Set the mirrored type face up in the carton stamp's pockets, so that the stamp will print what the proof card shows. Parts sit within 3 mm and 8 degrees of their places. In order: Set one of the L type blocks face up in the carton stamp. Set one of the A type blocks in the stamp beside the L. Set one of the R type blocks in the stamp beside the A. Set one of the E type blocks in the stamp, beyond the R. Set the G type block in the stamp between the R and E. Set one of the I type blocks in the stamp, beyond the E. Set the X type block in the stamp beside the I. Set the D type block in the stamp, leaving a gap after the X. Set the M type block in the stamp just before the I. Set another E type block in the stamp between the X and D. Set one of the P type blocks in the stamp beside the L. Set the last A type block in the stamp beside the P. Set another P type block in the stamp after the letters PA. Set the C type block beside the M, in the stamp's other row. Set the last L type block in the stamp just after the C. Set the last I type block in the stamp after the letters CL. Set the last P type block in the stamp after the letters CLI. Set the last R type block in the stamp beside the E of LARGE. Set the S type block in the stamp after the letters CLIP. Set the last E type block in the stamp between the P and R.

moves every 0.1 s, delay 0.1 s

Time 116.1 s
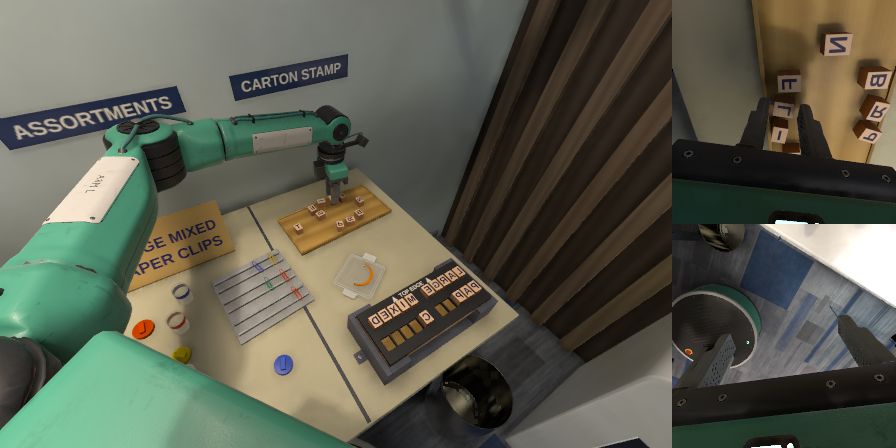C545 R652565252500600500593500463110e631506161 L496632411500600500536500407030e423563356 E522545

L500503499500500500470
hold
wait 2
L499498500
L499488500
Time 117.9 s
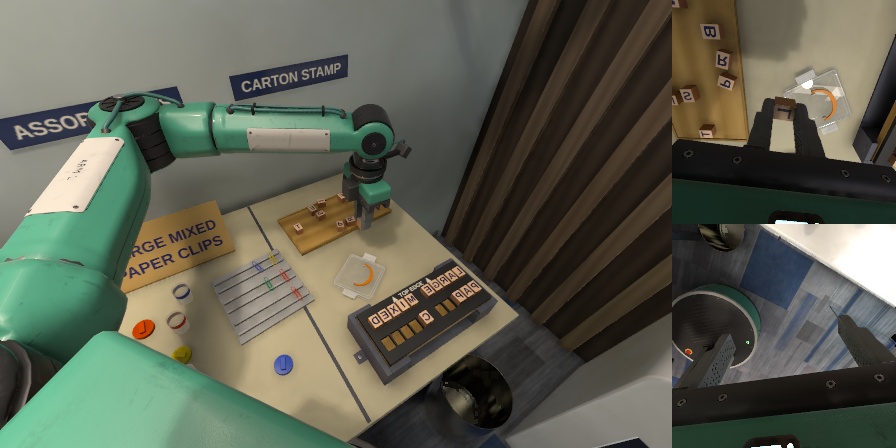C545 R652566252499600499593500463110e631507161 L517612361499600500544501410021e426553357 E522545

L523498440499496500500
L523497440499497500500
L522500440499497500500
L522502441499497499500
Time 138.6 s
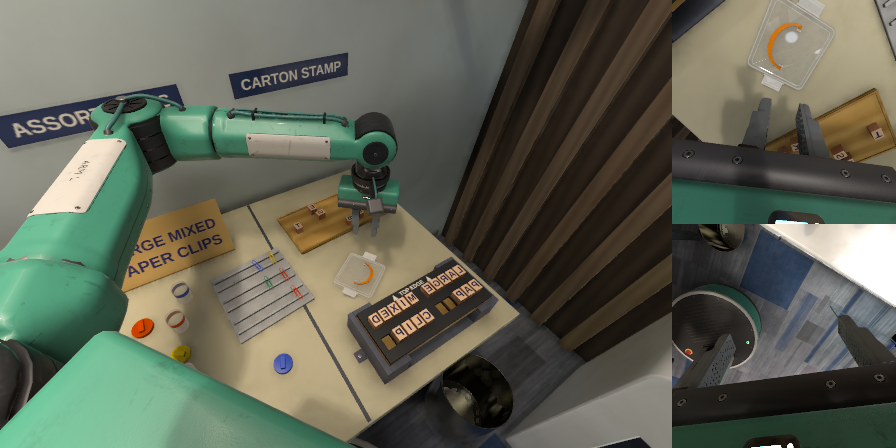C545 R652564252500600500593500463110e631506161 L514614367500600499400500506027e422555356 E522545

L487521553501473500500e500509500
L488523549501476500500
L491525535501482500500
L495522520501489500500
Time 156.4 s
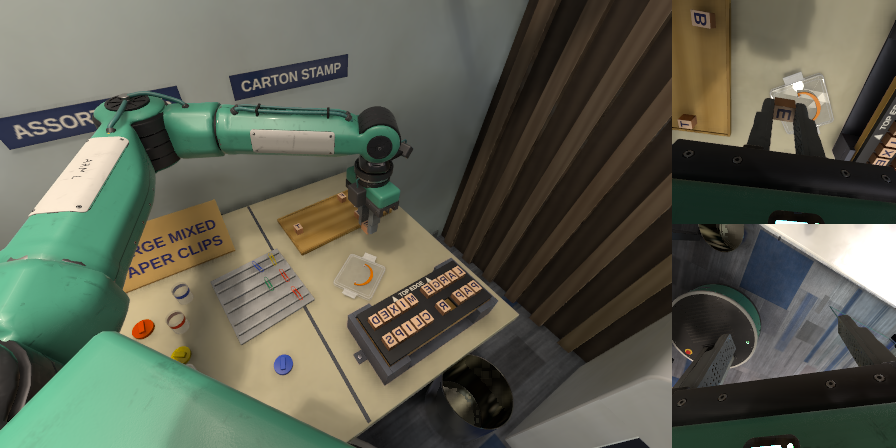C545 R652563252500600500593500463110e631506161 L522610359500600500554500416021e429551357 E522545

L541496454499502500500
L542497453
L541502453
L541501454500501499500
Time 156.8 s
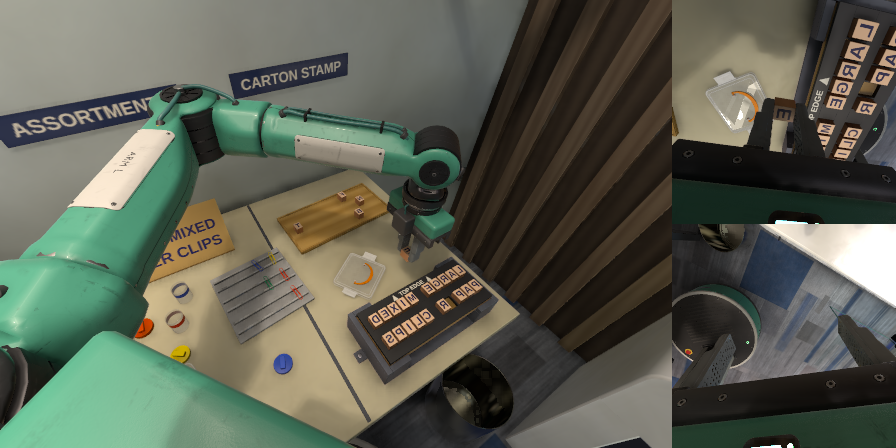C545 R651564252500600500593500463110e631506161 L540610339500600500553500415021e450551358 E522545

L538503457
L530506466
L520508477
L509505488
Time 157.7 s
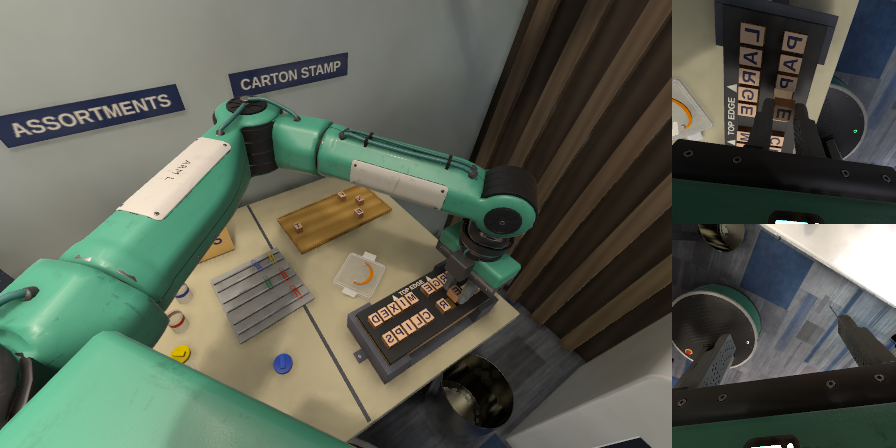C545 R651564252500600500593500463110e631506161 L554613324500600500552500415021e467554356 E522545

L499512500
L499511500
L498510500
L498510499
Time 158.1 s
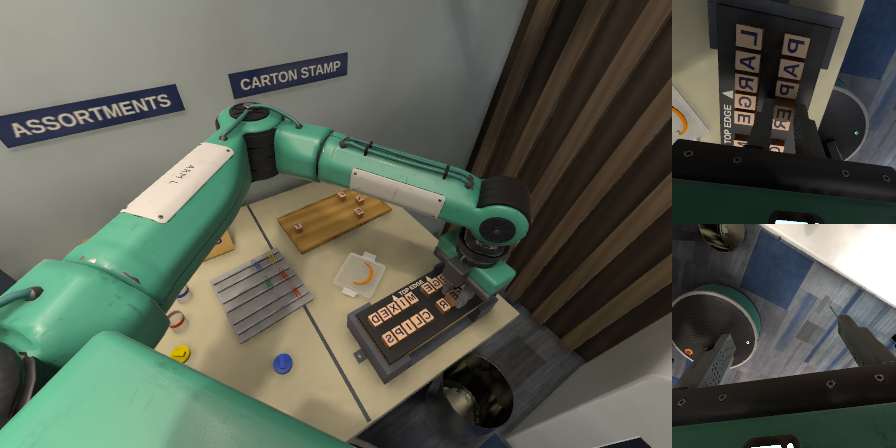C545 R651564252499600500593500463110e631506161 L554618324500600500552500415021e467557356 E522545

L499510499
L499510499
L499508499
hold
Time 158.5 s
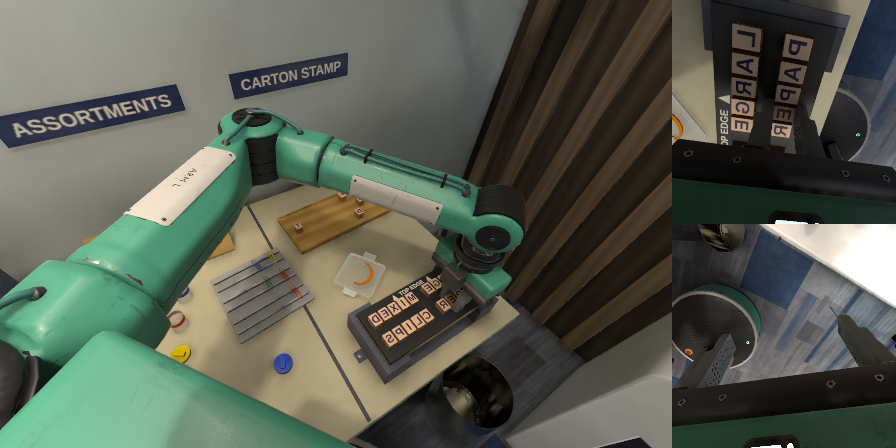C545 R651564252500600500593500463110e631506161 L555621324500600500552500415021e468558356 E522545

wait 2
L499504500
L499500500500500500511e501496500
L499499500
hold
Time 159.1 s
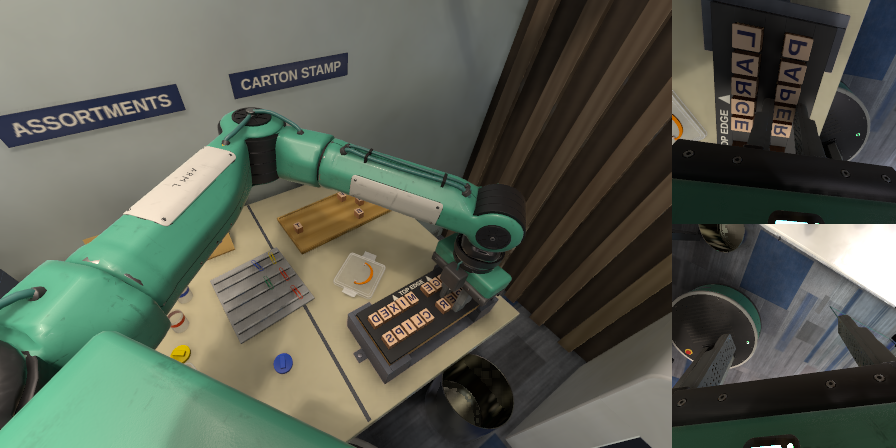C545 R651563252499600500593500463110e631506161 L554620324500600500552500415032e468557356 E522545

hold
L499497499
L499489499
L500478500
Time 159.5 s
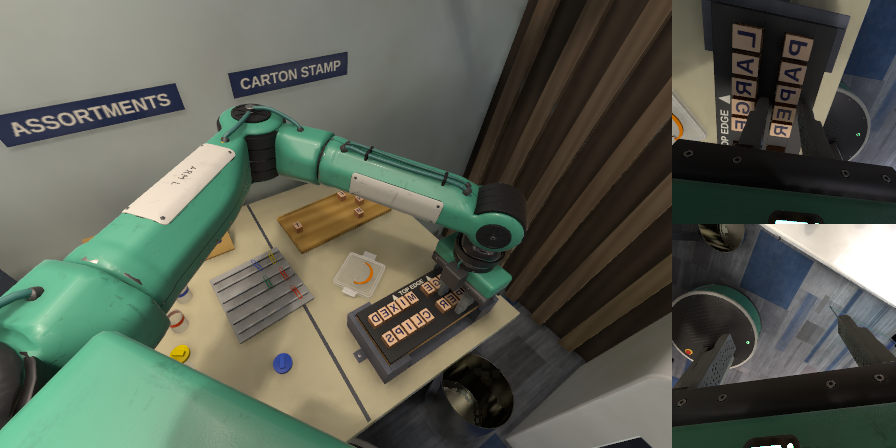C545 R651563252500600500593500463110e631506161 L554620324500600500552500415032e467556356 E522545

L503468503
L509463506500500500538
L519459511
L526457515
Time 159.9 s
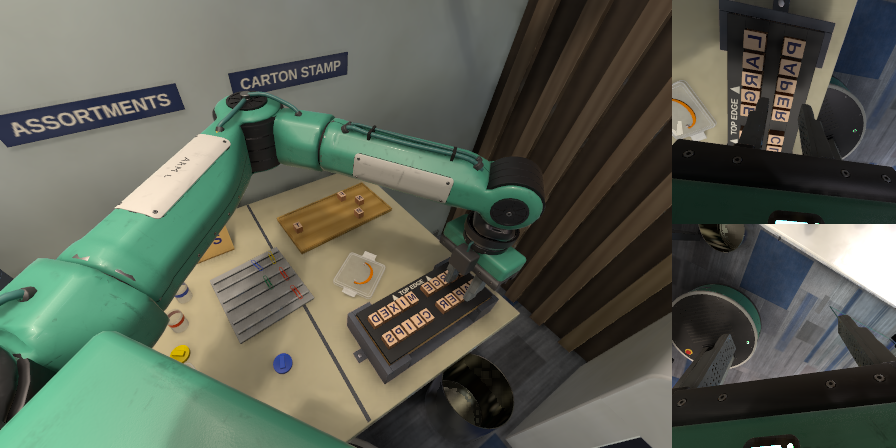C545 R651563252500600500593500463110e631506161 L557606326500600500552500415050e470549355 E522545

L525464515
L518475511e517485493
L509488506
L502495502501500500500
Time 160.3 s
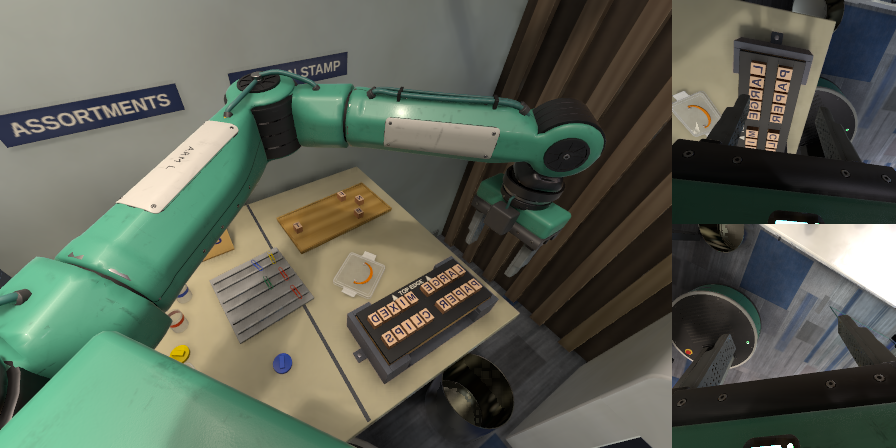C545 R651563252499600500593500463110e630506161 L567593332500600499552499415070e476543352 E522545

hold
hold
L499500500
hold
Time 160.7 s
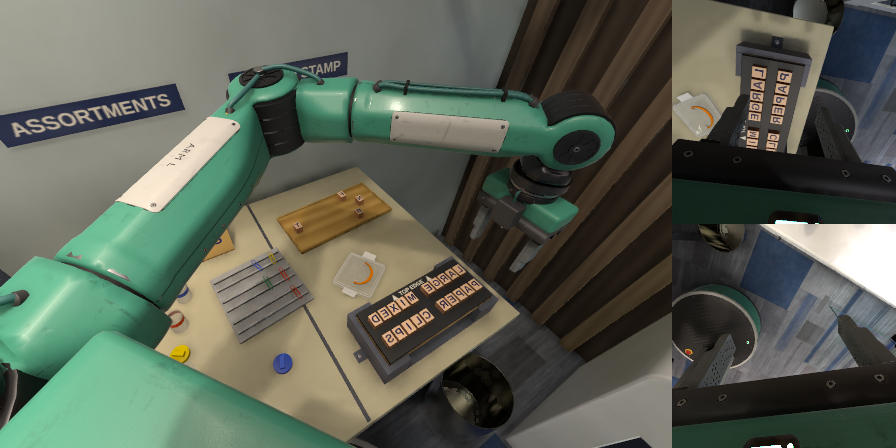C545 R651563252500600500593500463110e631506161 L567593332500600500552500415070e477542352 E522545

L499500500
L499500500
hold
hold
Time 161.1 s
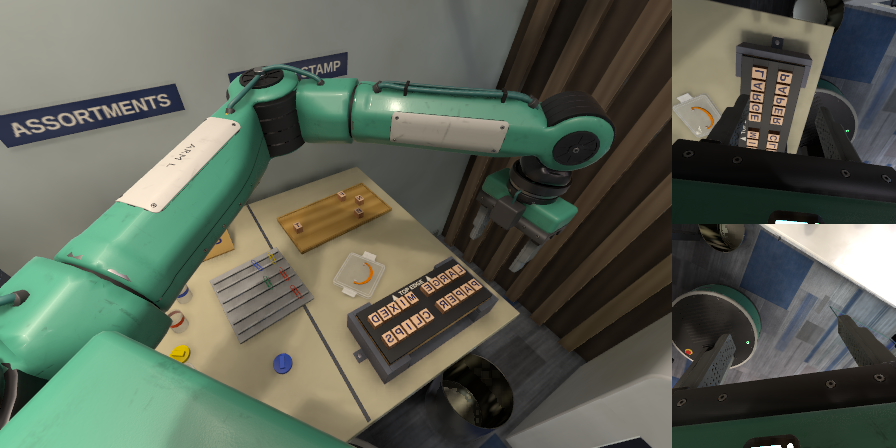C545 R651563252499600500593500463110e631506161 L567593332500600500552500415070e477543352 E522545

hold
hold
hold
hold
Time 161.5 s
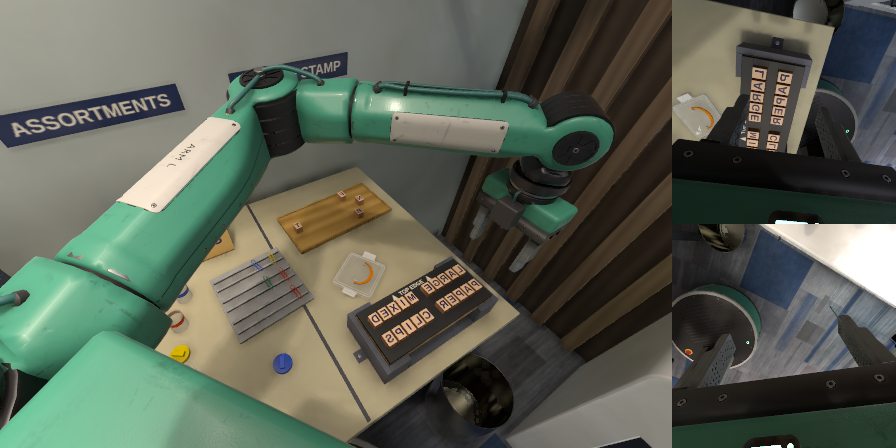C545 R651563252499600500593500463110e631506161 L567593332500600500552500415070e477543352 E522545

done
